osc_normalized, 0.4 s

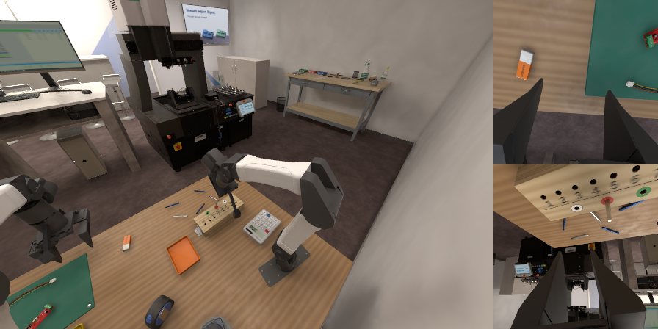R 366 -216 133, 62 -9 -78, -1 99 -12, 32. L 398 293 122, -1 -4 -100, -6 100 -4, 75. Camera -86 -45 658, 67 -41 -62, -52 -85 0

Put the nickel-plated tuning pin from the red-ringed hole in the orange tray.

[-0.112, 0.269, -0.059, 0.166, -0.503, 0.006, 0.13, 0.000, 0.000, 0.000, 0.000, 0.000, 0.000, -1.00]
